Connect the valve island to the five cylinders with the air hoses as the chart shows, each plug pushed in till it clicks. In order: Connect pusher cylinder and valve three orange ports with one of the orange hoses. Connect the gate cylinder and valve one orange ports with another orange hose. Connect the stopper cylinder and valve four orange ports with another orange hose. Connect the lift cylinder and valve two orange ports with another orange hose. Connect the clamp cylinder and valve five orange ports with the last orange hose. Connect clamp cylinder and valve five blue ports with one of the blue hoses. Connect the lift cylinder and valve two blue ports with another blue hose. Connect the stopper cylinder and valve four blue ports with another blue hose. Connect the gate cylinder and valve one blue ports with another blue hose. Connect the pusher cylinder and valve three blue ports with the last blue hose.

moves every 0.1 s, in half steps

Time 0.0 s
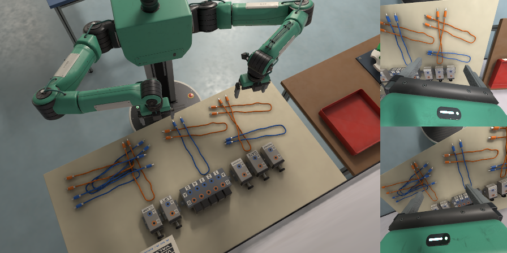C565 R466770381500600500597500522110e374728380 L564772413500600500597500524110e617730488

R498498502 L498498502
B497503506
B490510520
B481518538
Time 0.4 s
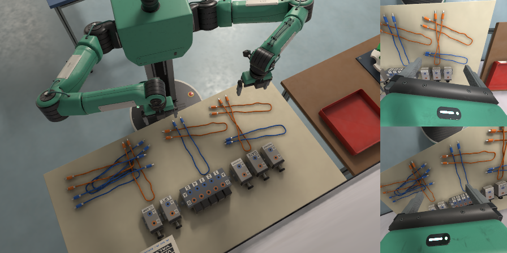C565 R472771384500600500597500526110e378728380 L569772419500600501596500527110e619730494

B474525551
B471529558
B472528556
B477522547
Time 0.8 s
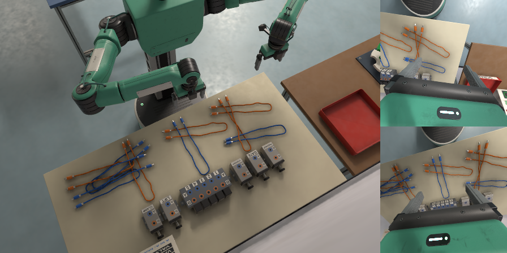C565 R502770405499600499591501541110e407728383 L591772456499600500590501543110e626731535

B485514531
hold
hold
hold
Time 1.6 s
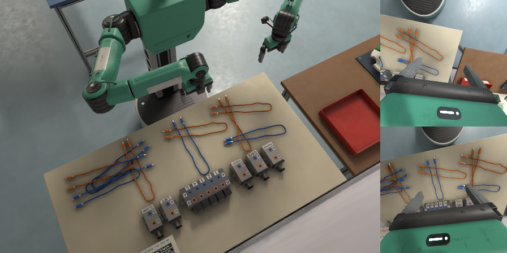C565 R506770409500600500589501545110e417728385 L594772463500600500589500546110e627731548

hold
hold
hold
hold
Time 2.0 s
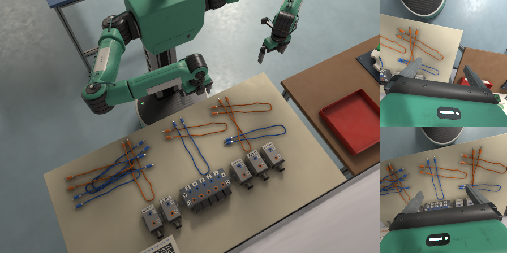C565 R506770408500600500590500545110e416728385 L594772462500600500589500546110e627731548

L498498502
L498498498498500498500
L503502492494502495500
L507504487493502493500
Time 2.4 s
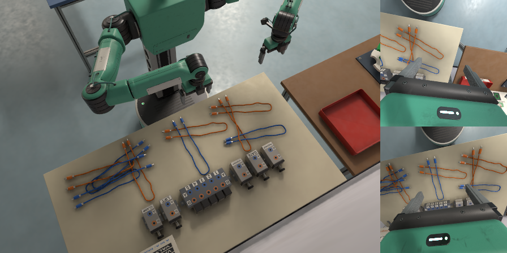C565 R506770408500600500589500545110e416728385 L595773461502600498589500545110e627731548

L512504481489502493500
L514504475485504491500
L517506471483506486500
L521506466481506484500
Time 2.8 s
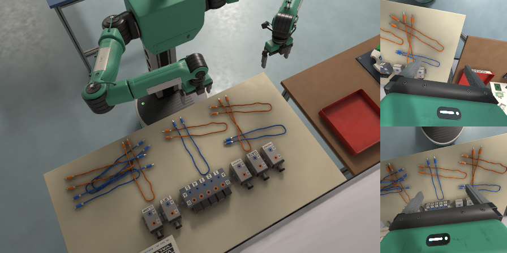C565 R506770408500600500589500545110e416728385 L599774455509599487590497543110e627732548

L524504460478508482500
L526500456474510479500
L529496452472514475500
L529490448470516473500
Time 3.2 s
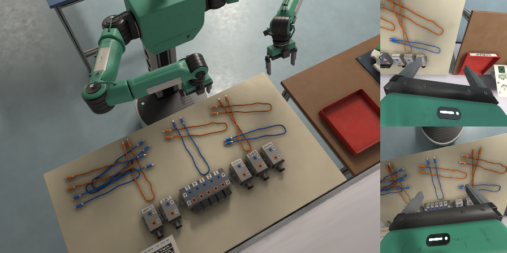C565 R506770408500600500589500545110e416728385 L605775445523592468593490536110e628734548

L527484446469518471500
L525478444467520467500
L521472444465522465500
L517464443465526463500
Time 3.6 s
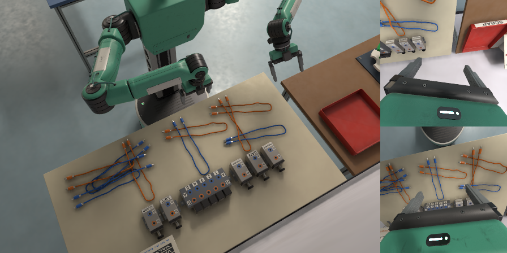C565 R506770408500600500589500545110e416728385 L611770433536574443593474526110e628736549

L509456447466530459500
L499450448466532455500
L489444451466534453500
L476442458467538449500
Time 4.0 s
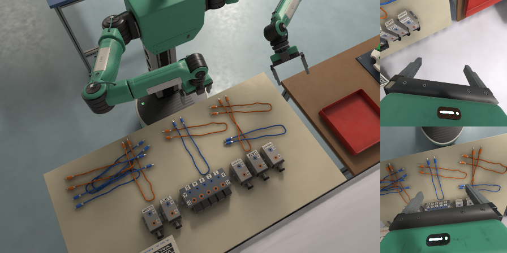C565 R506770408500600500589500545110e416728385 L611760422540545420585449513110e628738550

L461440464467540447500
L448440471469540443500
L436444480471542441500
L425450489472544439500
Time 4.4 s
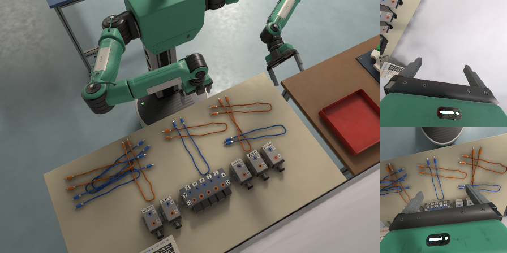C565 R506770408500600500589500545110e416728385 L600748416524512404559419505110e628742552

L410458498474546437500
L393466504474550433500
L374474510476556432500
L364488515480562434500
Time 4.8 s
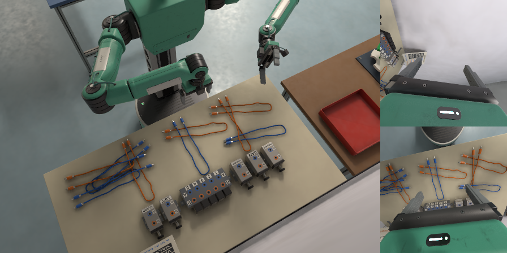C565 R506770408500600500589500545110e416728385 L577742417486491401516401506110e628745553

L365502522486564438500
L379520529493562443500
L394538536497560442500
L412552542499556442500e502504478
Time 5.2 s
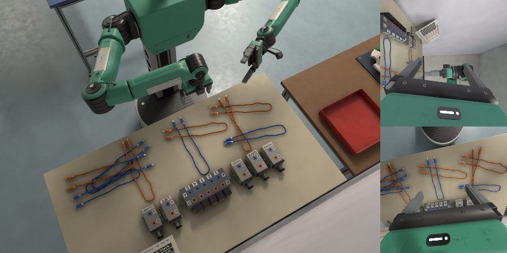C565 R506770408500600500589500545110e416728385 L553748423443503418476404513110e629745550

L429566546504552440500e502512476
L450578546506548440500e504514478
L470582545508544440500e502508476
L490586545510538441500e502508480
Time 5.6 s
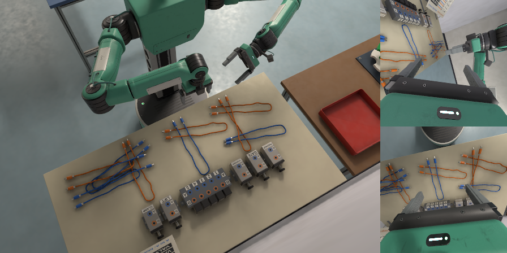C565 R506770408500600500589500545110e416728385 L544765432428535441443421523110e629747546

L508584543510534441500e502508482
L523580538511530443500e500504478
L533574535513526445500e502508478
L543566530513522447500e500506478
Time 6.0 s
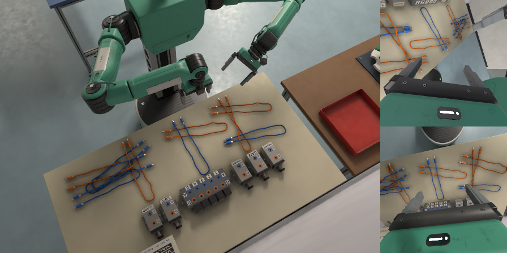C565 R506770408500600500589500545110e416728385 L549782440438568459421447531110e629749543

L552558527513518449500e502504482
L556548525515514451500e502506482
L556540523514512455500e502506482
Re502504498 L556530519512510459500e499506484
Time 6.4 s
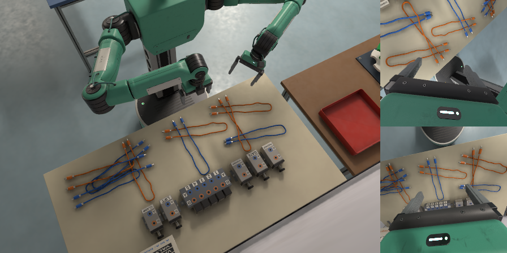C565 R506770408500600500589500545110e416729385 L562792445462588472411473537110e629750540

L555524517511506463500e499506486
L551518515511504467500e501504488
L545512512509504473500e499502488
L539506510508502475500e501504490
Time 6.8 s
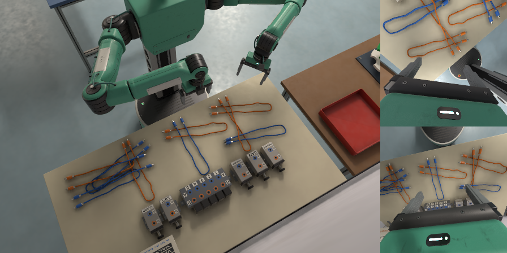C565 R506770408500600500590500545110e416729385 L573796448482596480408490538110e629751539

L531504509506502478500e499504488
L523502508505502484500e499504490
L518500506503500488500
L512500505503500492500
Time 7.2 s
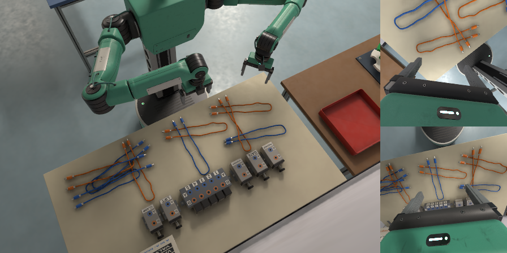C565 R506770408500600500589500545110e416729385 L578797449492598483408499539110e629751538

hold
hold
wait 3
L494496501
hold
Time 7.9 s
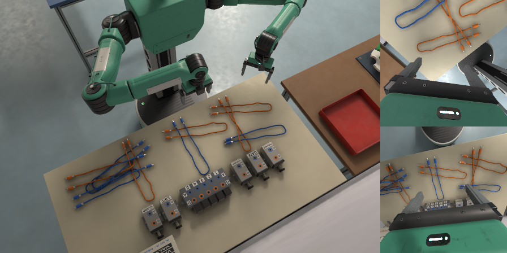C565 R506770408500600500589500545110e416729385 L578797449493598484408500539110e629751538

hold
hold
R495512491504510500500 L484514499504496498460
R492524479508522503500 L468534495511490495460
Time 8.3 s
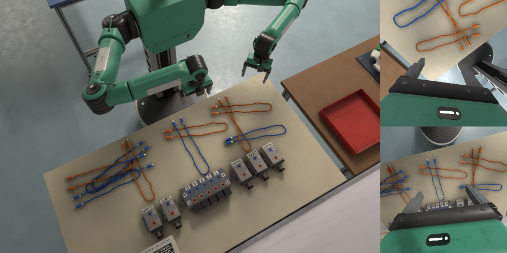C565 R506772407499600502592500540110e416729385 L576799449494599486407499537084e629751536

R489534471514536503500 L453554490521480492460
R487536469520548504500 L443564487531470489460
R489538471524556502500 L439572488541460490469
R490534473524558500500e476532498 L438572494549454491500
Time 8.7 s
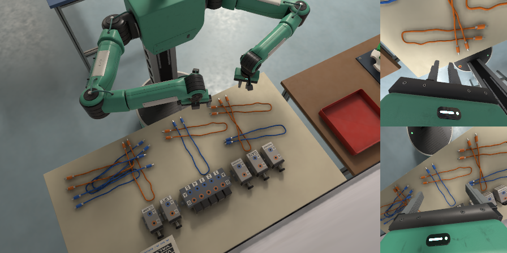C565 R504780400500599517600499505110e412736384 L565813446501599511401499513024e626756514

R492530477524560500500e470530499 L442570499553454495500
R496528480524560496500e466532501 L444566499550454499500
R498528480525560492500e458532502 L450564497544458502500e460542428
R500526478523562490500 L460560498538466504500
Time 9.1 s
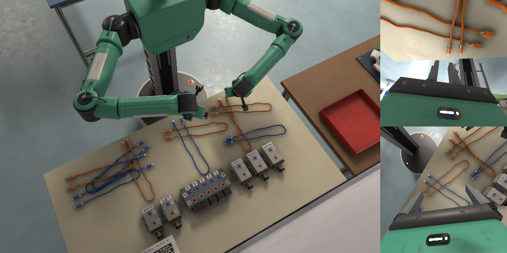C565 R503786395514594532592499461110e404742384 L554828445492589545402500481024e617765494

R500524478521562488500 L474552500524478504500
R502524476519560486500 L484542501512490503500
R502526474518560484500 L494524501
R501526472518560482500 L498508502500498500500
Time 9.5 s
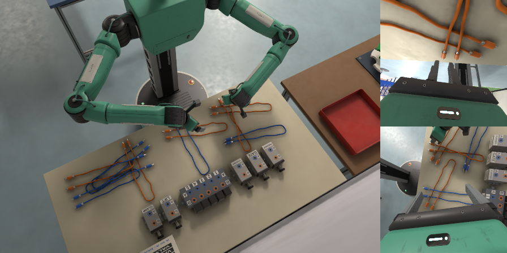C565 R504792389539586533566499425110e392749386 L551835445487585552403501474024e613771490

R501528468516560479500
R501530464512560477500e444524521
R500532462508556479500 L500498502
R496532461506550480500
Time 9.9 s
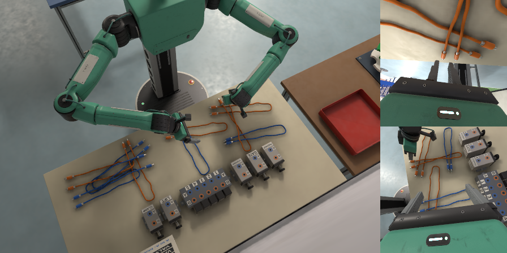C565 R504799381563576518529500404110e379755391 L551835445486585551404501473024e613771490

R497528468505538484500
R496524474503526488500
R499514486
R498504496
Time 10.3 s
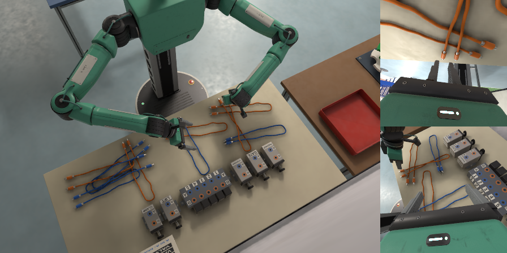C565 R503804376570571510513500401110e374758393 L551835445486585551404501473024e613771490

hold
hold
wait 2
R502496504500502500500
R501496506 L502500502
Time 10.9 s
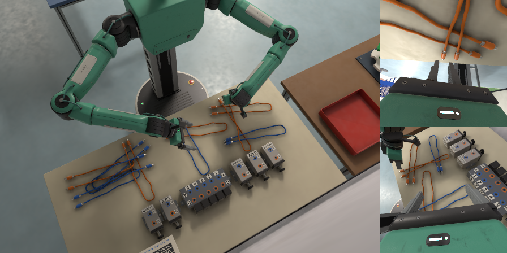C565 R504803376570571509512500401110e374758393 L551835445486585551404501473024e613771490

hold
L502498502
hold
hold
L499506508
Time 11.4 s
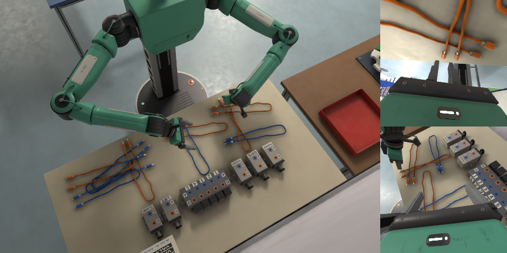C565 R504803376570571509512500401110e374758393 L551836445486585551404501473024e613771490

L499516512
L497526516504502502500
L497532516
L497536514504500502500
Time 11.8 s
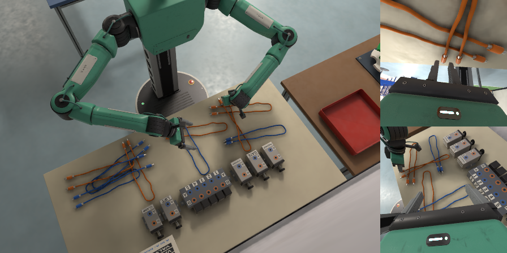C565 R504803376570571509512500401110e374758393 L551842448486583553403500474024e613774491

L497534512
L497526508
L500518504
L500508502
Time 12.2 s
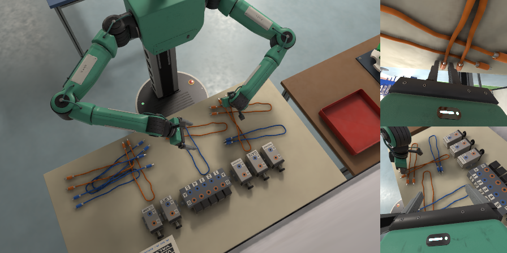C565 R504803376570571509512500401110e374758393 L550847449485583554403500474024e612777491

hold
hold
L502502496
L503502492
L503502492
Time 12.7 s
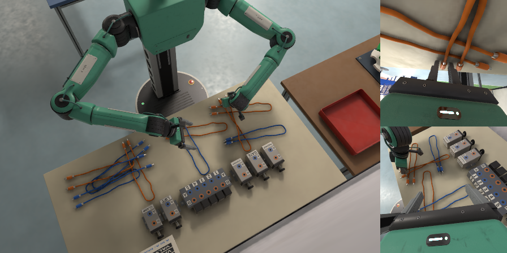C565 R503803376570571509512500401110e374758393 L550847449485583554403500474024e612777491

hold
hold
hold
R502498502500500500460 L502500498498500498476
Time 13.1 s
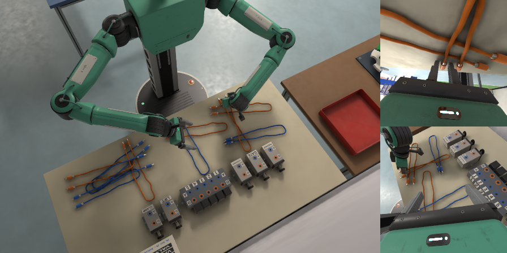C565 R504803376570571509512500401110e374758393 L551847448485583554403500474024e612777491

R502498502500500500460 L502496498
R510502503500498500460 L502476498498500500500
R522504506500498498476 L502452496498500502500
R535508509500496496500 L505424486495494512500
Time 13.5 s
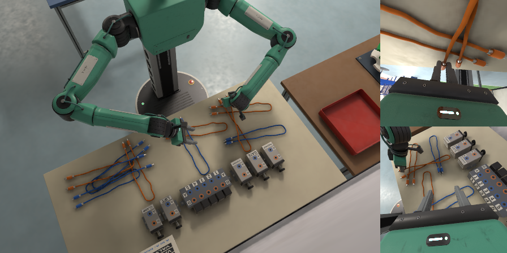C565 R506804376570570510513501401056e376759392 L551842447485583554403500474013e613775491

R543512510498494496500 L504408474492486523500
R555516511501492494500 L506400462486478539500
R565518514501490492500 L502402454483474553500
R571520515501488488500 L505404448480470560500
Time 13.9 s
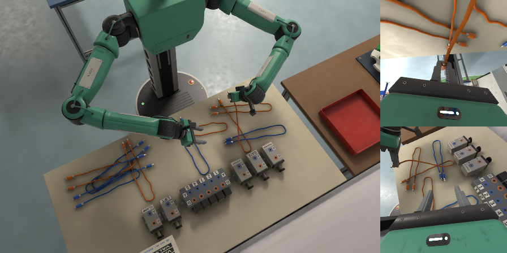C565 R517808378573567514519500402056e386763389 L552822439457580542411472463013e618771499

R573520515501486486500 L505408444480470564500
R573520515503484486500 L507414442480470566500
R575520515503484486500e573544493 L510416439482470567500
R575522515503484486500 L512416435484470569500
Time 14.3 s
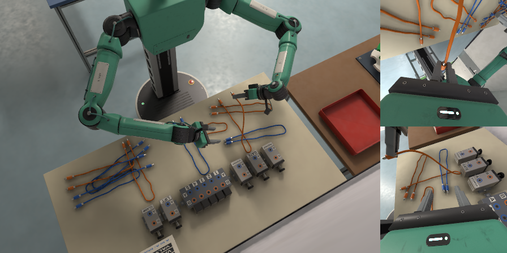C565 R533812381576559525531500405056e399772387 L554803427418555518444431454013e620775507

R573520515503484488500 L516416431484472569500
R567520514503486488500 L521416426486474567500
R561518512503490490500 L524418420488476565500
R551516509503494494500 L526426418489480557500
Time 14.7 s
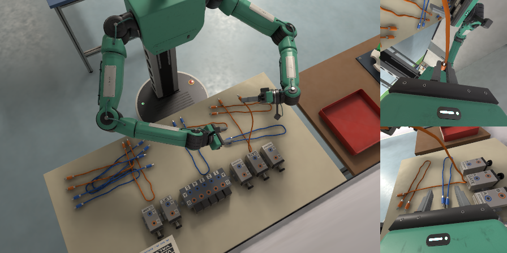C565 R548817384578552534540500409056e414781388 L559785411401511497491411456013e617784506

R543512508500496496500 L528436420492484547500e463526444
R531508507500496496500 L524454434495490534500e467512445
R522506506 L516468453496494520500
R510502505 L506484476499496508500
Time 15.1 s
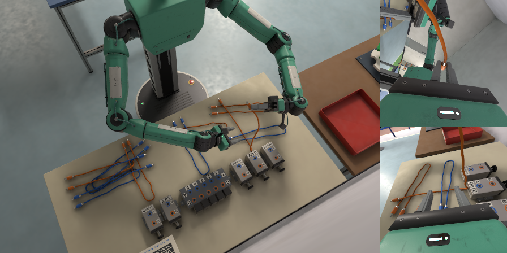C565 R556820385578550537543500410056e422785389 L565775397402485489518410461013e611787496

R502498502
hold
hold
hold
hold
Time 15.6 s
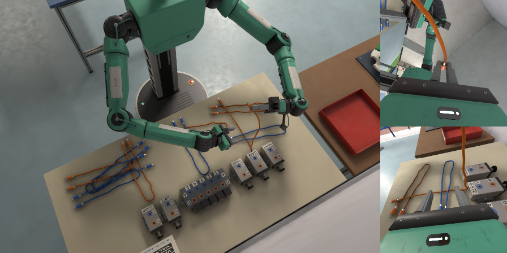C565 R556820385578550537543500410056e423785389 L565775396402484488519410461013e611787496

L496500500
R496498500
L496498502
hold
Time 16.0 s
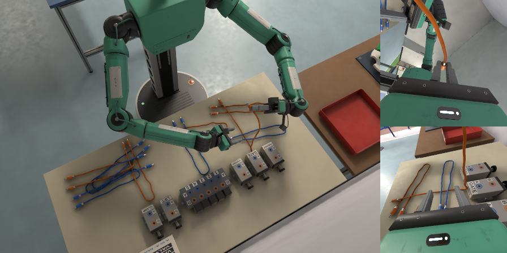C565 R556820385578550537543500410056e423785389 L565775396402484488519410461013e610788495

hold
R509500493 L499498494
R520500480 L501496486
R537502469 L504496476
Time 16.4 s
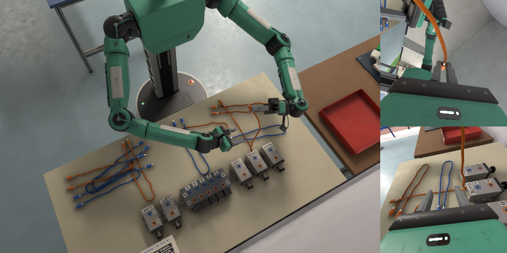C565 R558820383578550537543500410056e426785390 L565775394402484489519410461013e610787494

R549502466 L507496470
R565502476 L505494466
R574500487 L505494464
R572498503 L505494466
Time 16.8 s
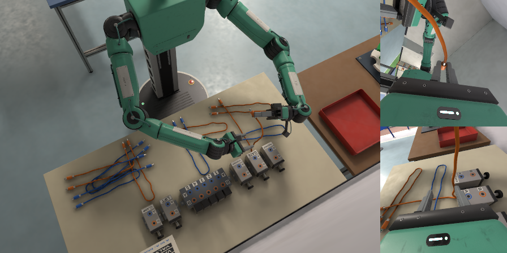C565 R572821378578550538544500410056e442785393 L567774387402484489519410461013e606785486

R563498516 L505496470
R544498520 L502494478
R529498517 L499494486
R513496509 L499496494
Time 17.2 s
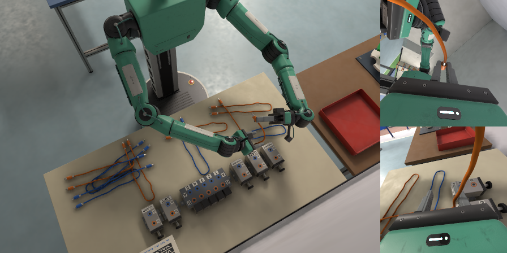C565 R582821381578550538543500410056e453784396 L568774382402484489519410461013e602782480

hold
hold
L496498502
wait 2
R498508502500500500461
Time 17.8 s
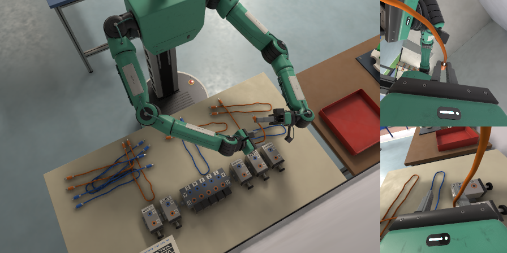C565 R583821381578550537543500410056e453784396 L568774381402484488519410461013e602782479

R498520502 L498494502
R498532502 L498478502
R498540502 L498454502
R498544502 L498426502498500500500
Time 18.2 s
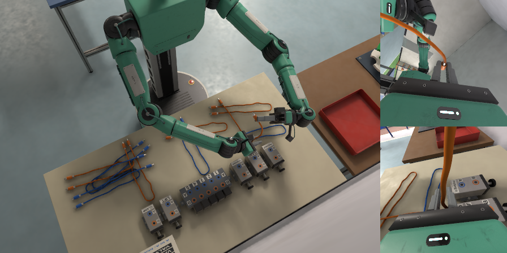C565 R583827381578550537543500410017e455788398 L569769381402484488519410461013e603780479

R498542504 L496406504
R498534504 L496392502
R498524502 L496386502
R498510502 L496386502
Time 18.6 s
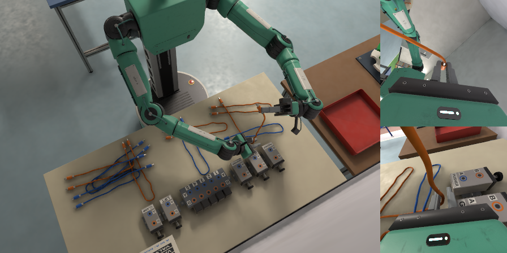C565 R584835381578550537543500410017e457791401 L568749381402485489519410461013e605772478

L496382504
L496376504
L496384502498500502500
L496386500
